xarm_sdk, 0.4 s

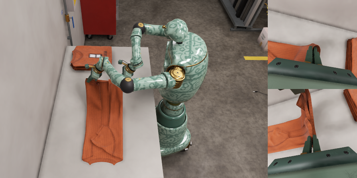R 436 152 244, 55 11 -83, 19 -98 0, 6. L 646 199 241, 53 11 -84, 20 -98 0, 3. Base. Camera 189 1389 1563, 7 -66 -75, -99 -16 5
right.set_servo_cartesian([436.0, 152.0, 243.5, -179.7, -34.2, 10.8])
right.set_gripper_position(48)
left.set_servo_cartesian([646.2, 199.3, 241.0, 179.9, -32.9, 11.3])
left.set_gripper_position(25)
base.move(0.0, 0.0, 0.0)

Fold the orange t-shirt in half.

right.set_servo_cartesian([435.5, 154.0, 243.4, -179.9, -34.2, 10.9])
right.set_gripper_position(50)
left.set_servo_cartesian([646.1, 201.3, 240.7, 179.7, -32.9, 11.5])
left.set_gripper_position(5)
base.move(-12.0, 56.4, 0.0)
